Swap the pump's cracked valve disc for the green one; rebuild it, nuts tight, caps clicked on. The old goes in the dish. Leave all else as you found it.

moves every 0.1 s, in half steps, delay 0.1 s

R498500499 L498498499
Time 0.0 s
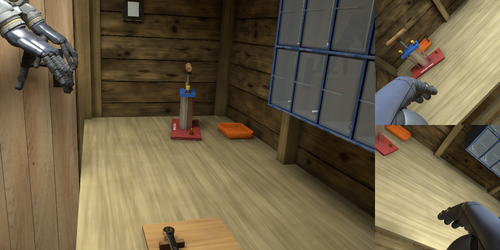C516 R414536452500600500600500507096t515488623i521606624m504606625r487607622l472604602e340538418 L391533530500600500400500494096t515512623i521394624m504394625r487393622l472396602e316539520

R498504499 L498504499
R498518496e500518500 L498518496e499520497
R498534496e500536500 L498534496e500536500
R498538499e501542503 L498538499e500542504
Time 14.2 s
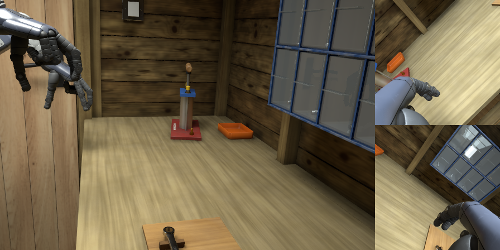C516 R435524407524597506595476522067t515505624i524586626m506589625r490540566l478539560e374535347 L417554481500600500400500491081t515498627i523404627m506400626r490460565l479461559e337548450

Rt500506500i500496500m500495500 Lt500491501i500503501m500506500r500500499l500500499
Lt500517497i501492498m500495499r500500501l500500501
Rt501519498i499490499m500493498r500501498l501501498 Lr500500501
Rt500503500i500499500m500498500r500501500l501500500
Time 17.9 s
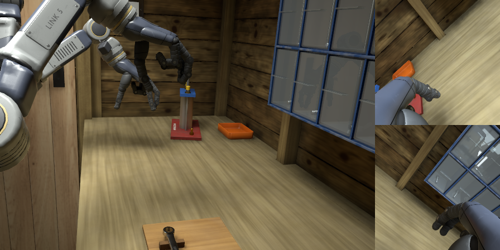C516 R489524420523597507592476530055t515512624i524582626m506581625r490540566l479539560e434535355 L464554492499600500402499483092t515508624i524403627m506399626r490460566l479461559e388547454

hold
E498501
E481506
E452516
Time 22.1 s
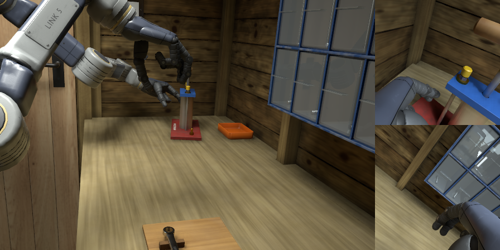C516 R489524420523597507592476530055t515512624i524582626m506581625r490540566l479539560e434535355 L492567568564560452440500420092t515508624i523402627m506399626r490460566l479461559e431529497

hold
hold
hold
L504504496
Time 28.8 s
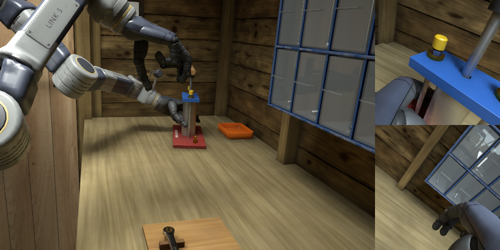C516 R489524421523597507592476530055t515512624i524582626m506581625r490540566l479539560e434535355 L507578534565560452441499419048t515484624i522414627m506427626r490457556l478458551e425532468

L515498418
L515498418
L515498418i501508501
L515498418
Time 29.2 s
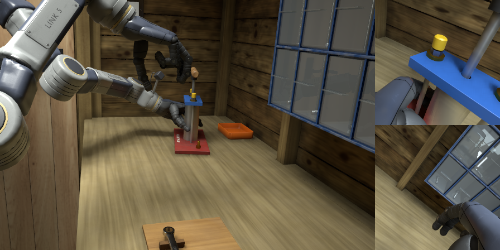C516 R489524421523597507592476530055t515512624i524582626m506581625r490540566l479539560e434535355 L509578521565560453442499419048t515484624i522414627m506427626r490457556l478458551e420532458

L513498418e480488453
L513498418e480486455
L513498416e477486457
L513498416502502498500e477486459
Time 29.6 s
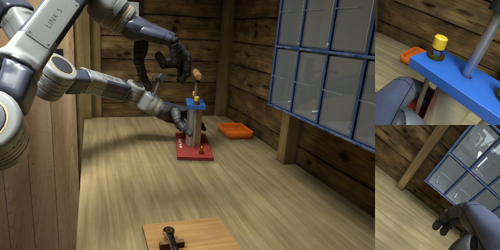C516 R489524421523597507592476530055t515512624i524582626m506581625r490540566l479539560e434534355 L510578508565560453442499419049t515484624i522413627m506427626r490457556l478458551e416530450

L513498416
L513498418
L513498418
L513498416
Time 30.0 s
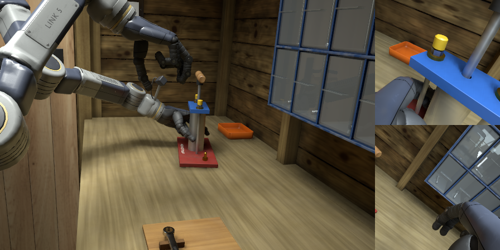C516 R489524421523597507592476530055t515512624i524582626m506581625r490540566l479539560e434535355 L512578496565559453442499418049t515484624i522413627m506427626r490457556l478458551e412527443

L513498418
L510498430
L508498444502502500500
L506498454
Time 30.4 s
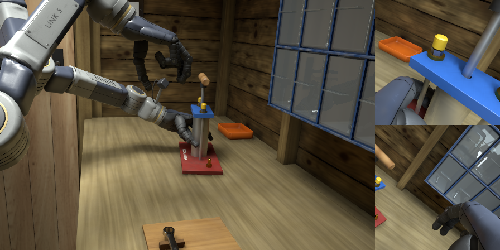C516 R489524421523597507592476530055t515512624i524582626m506581625r490540566l479539560e434535355 L514578485565559453442499418049t515484624i522413627m506427626r490457556l478458551e409525438

L506498456
hold
L503498470
hold
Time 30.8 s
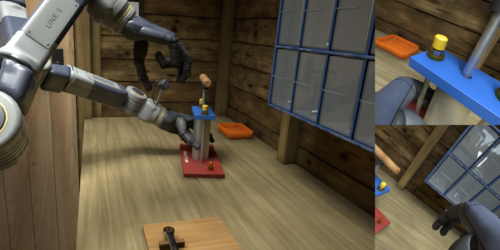C516 R489524421523597507592476530055t515512624i524582626m506581625r490540566l479539560e434535355 L515578481565560453442499418049t515484624i522413627m506427626r490457556l478458551e408524437

hold
hold
hold
hold
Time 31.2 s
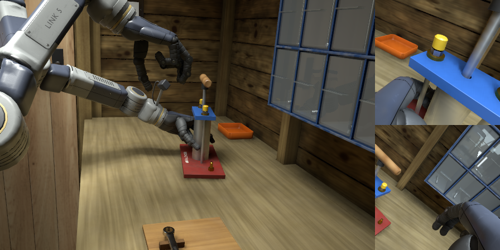C516 R489524420523597507592476530055t515512624i524582626m506581625r490540566l479539560e434535355 L515578481565560453442499418048t515484624i522413627m506428626r490457556l478458551e408524437

hold
hold
hold
hold
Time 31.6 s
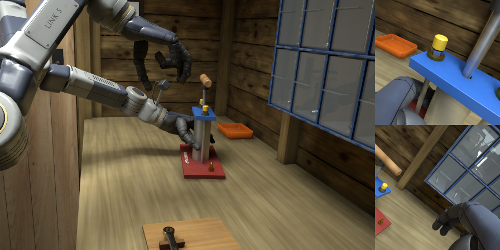C516 R489524420523597507592476530055t515512624i524582626m506581625r490540566l479539560e434535355 L515578480565560453442499418048t515484624i522414627m506428626r490457556l478458551e408524437

hold
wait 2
L498498500500500500500t502463489i501507500
hold
hold
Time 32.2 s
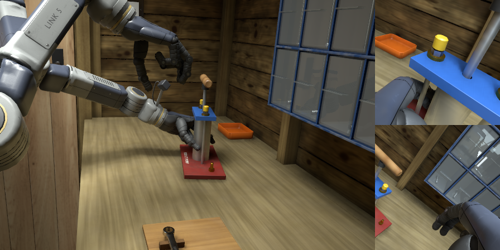C516 R489524420523597507592476530055t515512624i524582626m506581625r490540566l479539560e434535355 L515578480565559452442499419047t515485624i523416627m506428626r490457556l478458551e408524437

hold
Lt501467491i500503500m500520493
Lt500486498i500501500m500508498
Lt500501500i500499500m500499500
L498498500t500502500i500498501m499498500
Lt500502500i500497501m500497500
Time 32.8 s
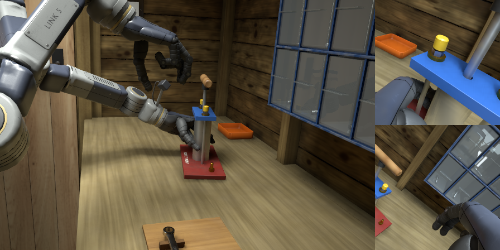C516 R489524420523597507592476530055t515512624i524582626m506581625r490540566l479539560e434535355 L515578480565560453442499418052t515488625i523415627m506427626r490457556l478458551e408524437

Lt500503500i500497501m500496500
Lt500512499i500490499m500484499r500502504l501501503
Lt500521498i501483496m500477499r500501503l500501503
Lt500518499i501482495m500477499r500502507l501502506
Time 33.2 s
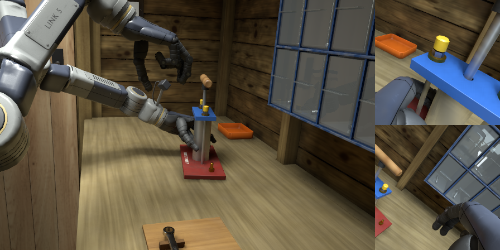C516 R489524420523597507592476530055t515512624i524582626m506581625r490540566l479539560e434535355 L515578480565560453442499419076t515499624i523403627m506412626r490458558l478459553e408524437

Lt500510500i501485495r500500504l500501503
Lt500502501i500496499r500500504
Li500502501r500500502l500500502
Lr500500502
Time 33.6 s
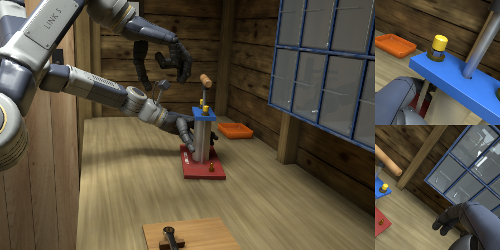C516 R489524420523597507592476530055t515512624i524582626m506581625r490540566l479539560e434535355 L515578479565560453442499419096t515509624i524391623m506398625r490459563l478461556e408524437

L502498502t500499500i500503501r500500502
L504496500502502500500r500500502l501500502
L488482512r500501501
L463464527i500501500r500501501
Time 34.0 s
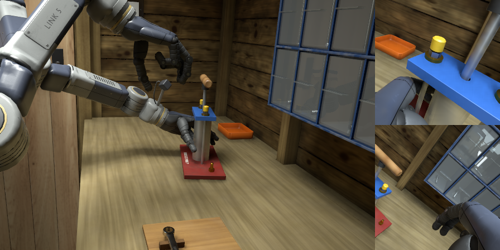C516 R489524420523597507592476530055t515512624i524582626m506581625r490540566l479539560e434535355 L515576480565560453441500419096t515508624i524394624m506398625r490459566l479461559e408523436

L451456534i500503501
L449454536t500496500i500506501m500503500
L453458532506504502500t500488500i500513501m500511500
L459466525512510506500t500487500i500513500m500512500
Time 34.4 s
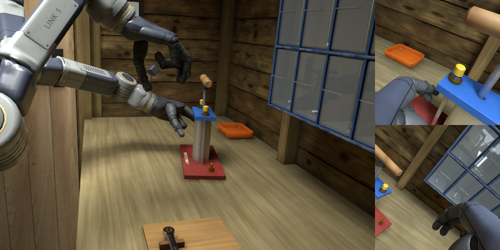C516 R489524420523597507592476530055t515512624i524582626m506581625r490540566l479539560e434535355 L504567488564562454441501420086t515503624i524402626m506402625r490460566l479461559e405522433

L465472519516516511500t500488500i500511500m500512500
L469476515522520515500t500487500i500511500m500512500
L470478513524520515500t500486500i500512500m501512500e508498504
L470478513524520515500t500487500i500512500m501512500
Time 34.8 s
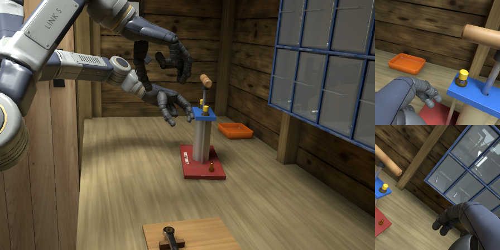C516 R489524420523597507592476530055t515512624i524582626m506581625r490540566l479539560e434534355 L497562491551574456430506429054t515487624i524418626m506418625r490460566l479461559e406522434

L470478513524520515500t500490500i500512500m500512500
L468480511524522515500t500491500i500511500m500511500
L470480509524522515500t500495499i499504499m500503499r500500499
L470480509524520515500t500501500i500502500m500501500r500501500
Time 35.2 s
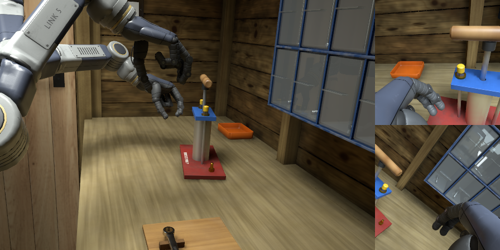C516 R489524420523597507592476530055t515512624i524582626m506581625r490540566l479539560e434535355 L489558493535587464419509443029t515475624i524431625m506431625r490460566l479461559e406523435

L470480511524520515500t500498500i500502500m500502500r500501500
L470480511524522515500t501483496i499510498m499510498r500500498l500500499
L470480511523522517500t500499500i500501500m500501500r500499500l500500501e510504508
L470480509523520517500t501487496i499507498m500506498r500499499l500500499e508502506
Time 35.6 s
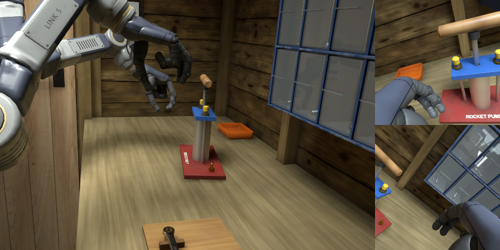C516 R489524420523597507592476530055t515512624i524582626m506581625r490540566l479539560e434535355 L482554496519595477410508458015t516466622i523436624m506436624r490460565l479461559e407525437

L470480509524520515500t499508502i501496501m500497501r500500501l500500501e504506508
L470480509524522515500m500498501r500500501
L472482507522520515500
L474486507520516513500
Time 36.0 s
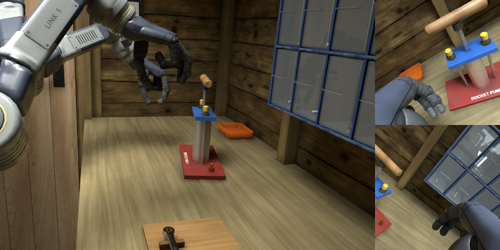C516 R489524420523597507592476530055t515512624i524582626m506581625r490540566l479539560e434534355 L476550498505600493404503473025t515473624i524433625m506433625r490460566l479461560e407527439

L482490505514512508500t500501500
L488492504508508504500
L492496504504504502500
hold
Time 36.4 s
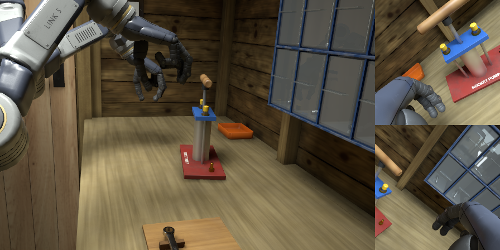C516 R489524420523597507592476530055t515512624i524582626m506581625r490540566l479539560e434534355 L473549499500600500402500480026t515474624i524433625m506433625r490460566l479461560e407528440

hold
R505498516
R515498531500500502500
R524498547
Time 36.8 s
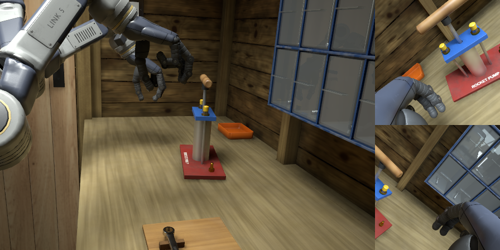C516 R491524423522597507592477530055t515512624i524582626m506581625r490540566l479539560e436533357 L473549499500600500402500480026t515474624i524433625m506433625r490460566l479461560e407528440

R530496559498502504500
R540496573498502504500
R547496588498502504500
R549496594500502506500e554452568
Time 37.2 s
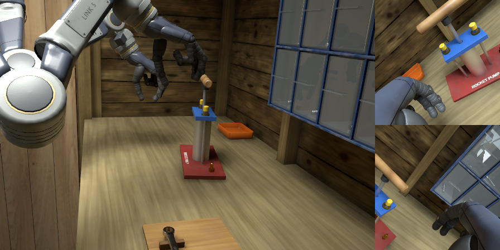C516 R499524439519598505594481529055t515512624i524582626m506581625r490540566l479539560e447526368 L473549499500600500402500480026t515474624i524433625m506433625r490460566l479461560e407528440

R551494594500502506500
R551494592500502504500
R547498588498502502500
R536514567498502502500
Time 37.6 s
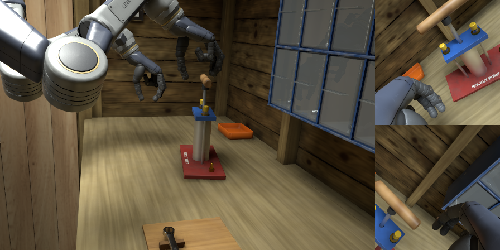C516 R510523459514599504595485528055t515512624i524582626m506581625r490540566l479539560e456515385 L473549499500600500402500480026t515474624i524433625m506433625r490460566l479461560e407528440

R520530545500502502500
R499538520
R480536501
R462522493e489522482 L498498498
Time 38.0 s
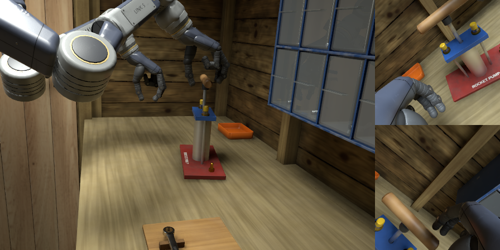C516 R511531465513599503595486527055t515512624i524582626m506581625r490540566l479539560e455517389 L473549499500600500402500480026t515474624i524433625m506433625r490460566l479461560e407528440

R450506494
R448498504
R450500512
R455500522
